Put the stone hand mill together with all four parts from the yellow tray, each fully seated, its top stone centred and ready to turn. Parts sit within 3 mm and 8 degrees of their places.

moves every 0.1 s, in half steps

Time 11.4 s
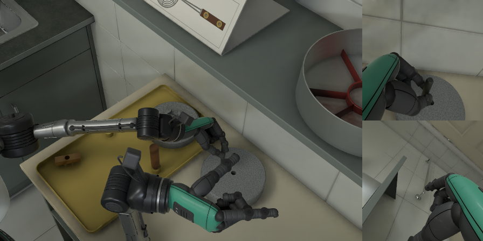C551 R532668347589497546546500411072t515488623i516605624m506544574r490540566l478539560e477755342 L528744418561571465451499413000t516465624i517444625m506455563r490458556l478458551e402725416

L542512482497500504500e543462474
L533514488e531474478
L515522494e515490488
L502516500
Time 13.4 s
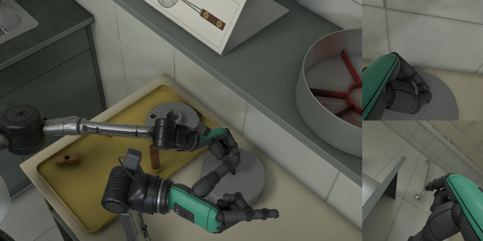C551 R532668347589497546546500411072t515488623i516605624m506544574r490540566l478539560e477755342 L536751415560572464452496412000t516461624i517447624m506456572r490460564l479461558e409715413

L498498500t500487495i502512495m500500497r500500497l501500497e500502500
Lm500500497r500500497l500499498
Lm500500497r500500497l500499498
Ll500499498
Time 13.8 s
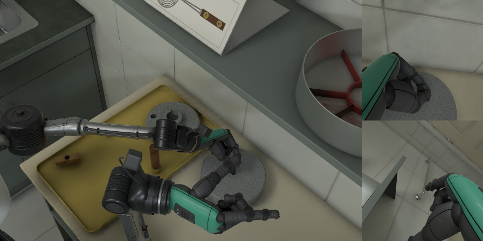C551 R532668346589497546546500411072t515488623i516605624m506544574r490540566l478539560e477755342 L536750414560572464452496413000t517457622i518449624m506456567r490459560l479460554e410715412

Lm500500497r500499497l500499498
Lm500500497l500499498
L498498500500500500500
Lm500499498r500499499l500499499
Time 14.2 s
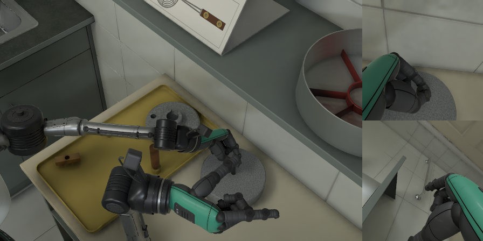C551 R532668347589497546546500411072t515488623i516605624m506544574r490540566l478539560e477755342 L536750414559572464451496413000t517457622i518449624m507456564r490459557l478458552e410715412

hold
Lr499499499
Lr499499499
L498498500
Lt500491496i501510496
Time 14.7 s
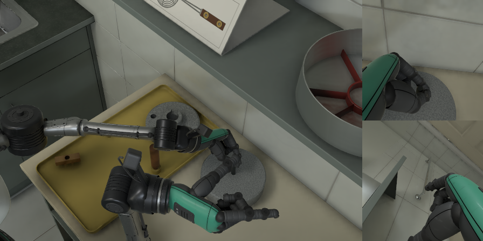C551 R532668347589497546546500411072t515488623i516605624m506544574r490540566l478539560e477755342 L536750414559572464451496413000t517457622i517449624m507455563r490457556l478458551e410715412

Lt500492496i502509496
hold
Lt500495497i502506497
Lt500500499i500500499
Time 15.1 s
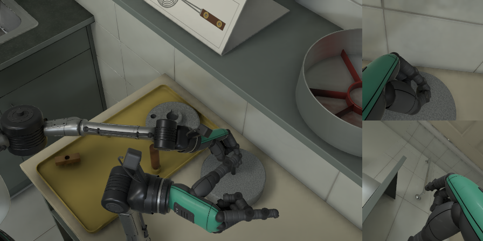C551 R532668347589497546546500411072t515488623i516605624m506544574r490540566l478539560e477755342 L536750414559572464452496413000t516458622i519449624m507455563r490457556l478458551e410715412

Lt500503499i499496501
Lt500505500i499495502m500500501r500500501
Lt499512501i499488502m500501505r500502503l500501501
Lt499517502i497484501m500500506r500502506l501503504
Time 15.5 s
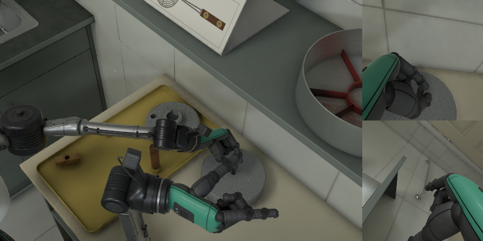C551 R532668347589497546546500411072t515488623i516605624m506544574r490540566l478539560e477755342 L536750414560572464452496413004t516466622i518440626m507456566r490459558l478458552e410715412

Li497486500m500500506r500500505l501502506
Lm500500506r500500503l500501504
Lm500501504r500500502l500500503
Lm500501504r500500502
Lt500500501r500500502l501500502
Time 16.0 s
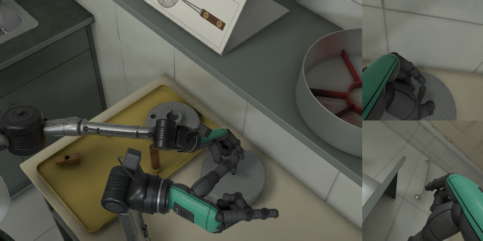C551 R532668347589497546546500411072t515488623i516605624m506544574r490540566l478539560e477755342 L536750414560572464452496413020t515478623i515429626m507456572r490459562l478460557e410715412

Li500501500r500500502
Lt500499501
Lr500500501l500501501
Lr500501501
hold
Lr500501501
R500500502t500502501i500498501 Lt500502500i500498500
R499504524t500505501i499496501e517498488 L497500504t500507500i500492500
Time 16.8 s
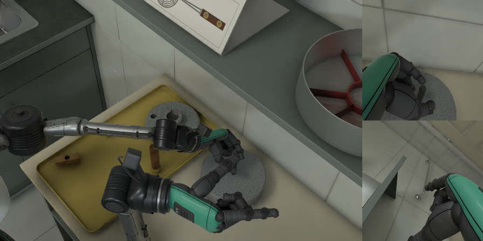C551 R532668347589497546546500411071t515488623i516604624m506544574r490540566l478539560e477755342 L536750414560572464451496413020t515478625i515428626m507457574r490460566l478461559e410715412

R499508553498498502500i499496501e535496477 L491500509t500513500i500487500e491492511
R499514581t500506501i500495501e536492479 L482496515t500517500i500484500
R495518600498498500500t500508502i500492502m500500499l501500499e512492498 L472490518t500518500i500483500
R488520609496498497500t500501500i500498500m501500500l501500500e491498509 L455488528t500516500i500485500
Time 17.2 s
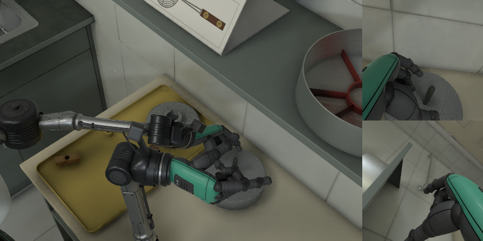C551 R531671365588499547547499412059t515496625i515597626m506544574r490540566l479539560e482754339 L532749417560572464452497413049t515497625i515409626m507457574r490460566l478461559e407714416

R483516611493498491500t500502501i500495501e485500512 L441486540500498502500
R478516610492496485500t500511502i500487501m500500498r500500498l500500498e487500510 L431488554503496506500
R474516608491494481500t500498500i500502500m499500500r500500501l500499500e504496501 L424496563505494509500
R474518606491490477500t500498500i500501500r500500501l500499500e523492491 L421500571505492509500
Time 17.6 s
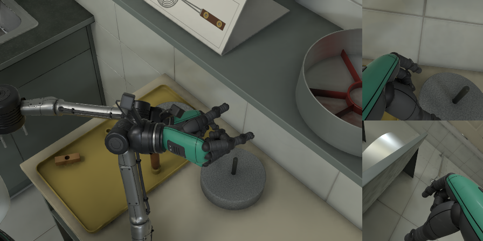C551 R527675388587491549548488413053t515500626i515592627m506544573r490540566l479539559e480754341 L517748429558575469455497411060t515504625i515402626m507457574r490460566l478461559e394713426

R474518604488488473500t500505500i501495500m500500499r500500499l500500499e531486488 L419502573505490509500
R475520602486484472500t500519502i501480501m500500497r500500497l501500497e524490487 L419506573503490510500
R475522600486480470500t500523501i501478500e517494488 L419510573504492512500
R479524596484478470500t500490497i500514498m500500502r500500502l500500502e514498486 L419518573506492511500
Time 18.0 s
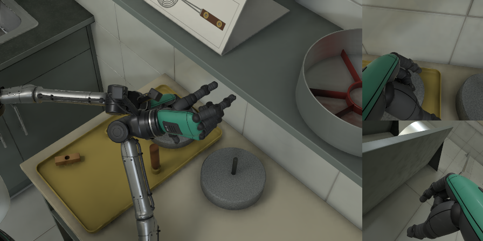C551 R521679410578479560553470421028t515516627i516574627m506544571r490540563l479539557e485751338 L500750445555580475462497408060t515504625i515402626m507457574r490460566l478461559e380712433

R482526589482476470500i499521498m500500502r500500502l500500502e516500486 L419522573505490509500
R485528583480474472500i499521498m500500503r500500502e518498481 L421528573505490509500
R488532576480472474500t500492499l500500501e521496479 L423532571505492509500
R491534570479472477500 L428532564505492509500
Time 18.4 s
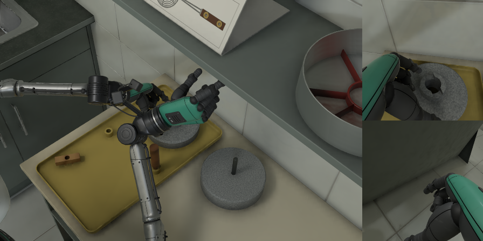C551 R518686428561475575558449436060t515496624i515598626m506543574r490540566l479539559e489751335 L483756460551584482468499405060t515504625i515402626m507457574r490460566l478461559e367712437

R493538566479472479500 L435532559503492510500
R496538561477472481500 L452524545503494506500
R498540557475470481500 L466516531503496504500
R501542550476470483500 L482508517
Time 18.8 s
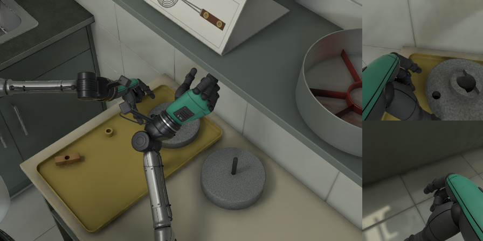C551 R516695441542482589560432458061t515495625i515598625m506544574r490540566l479539560e493749331 L474761469548586486472500404060t515504625i515402626m507457574r490460566l478461559e360713437

R502544544476468485500
R501544540474468487500
R503546536474468489500
R502544530474470489500e531478474
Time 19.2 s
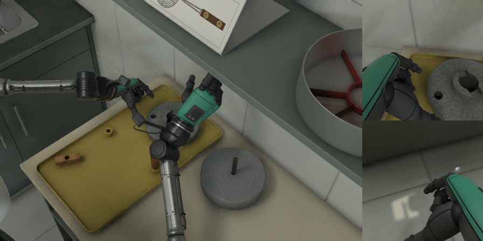C551 R516705450520496598561422484061t515495625i515598625m506544574r490540566l479539560e498747326 L474761469548587486472500404060t515504625i515402626m507457574r490460566l478461559e359713437

R501544524473470492500e531474474
R501544520473468494500e529476474
R500544514473468496500
R499544508473468498500
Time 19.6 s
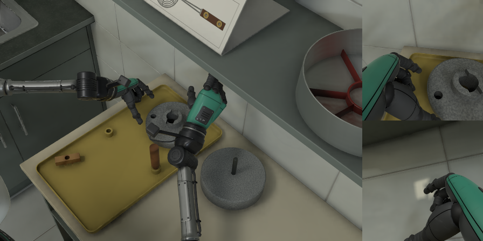C551 R515716454498514599558419512061t515495625i515598625m506544574r490540566l479539560e504742321 L474761469548587486472499404060t515504625i515402626m507457574r490460566l478461559e360714437

R499542504471468498500
R498542500471470498500
R496542497472470500500
R493542495472470502500
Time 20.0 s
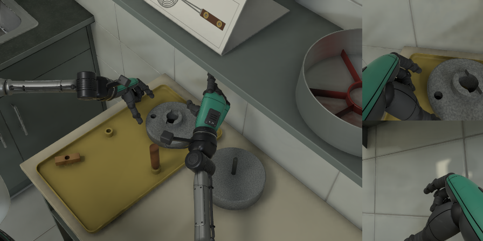C551 R514726454477533591552425540061t515495625i515598625m506544574r490540566l479539560e508738317 L474761469548587486472500404060t515504625i515402626m507457574r490460566l478461559e359713437

R493540493470472504500
R492542489471472506500
R492540487471474506500
R490544487469474506500
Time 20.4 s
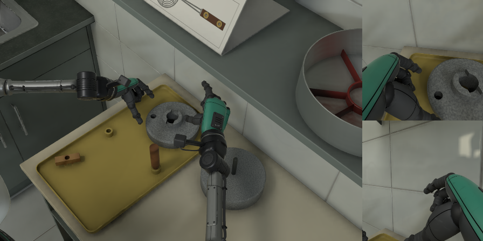C551 R511736451459549576545438564061t515495625i515598625m506544574r490540566l479539560e511732316 L474761469548587486472500404060t515504625i515402626m507457574r490460566l478461559e359714437

R490540487467478507500
R490542489465480507500
R493542491465482507500
R491546495462486505500
